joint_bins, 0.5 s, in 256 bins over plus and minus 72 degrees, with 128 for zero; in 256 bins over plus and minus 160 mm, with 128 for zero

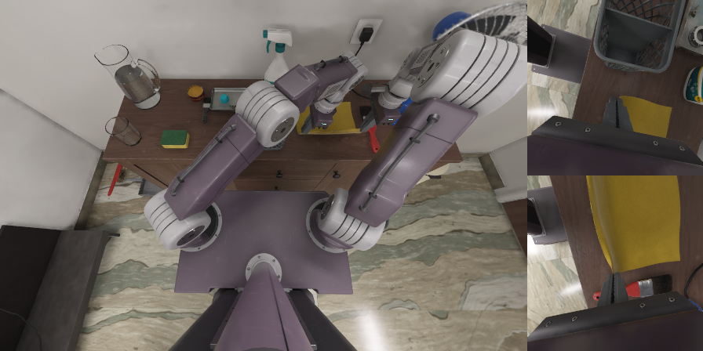R joints 28 30 99 2 48 58, 416 -369 71, 5 0 -100, 100 5 5, 2. L joints -50 55 53 -10 77 -35, 406 -151 72, 8 17 -98, 100 4 9, 2. Torso joints 570. Camera -3 -1 655, 36 0 -93, 1 -100 0

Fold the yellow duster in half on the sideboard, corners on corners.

121 144 94 133 135 134 3 136 129 122 116 111 125 3 128
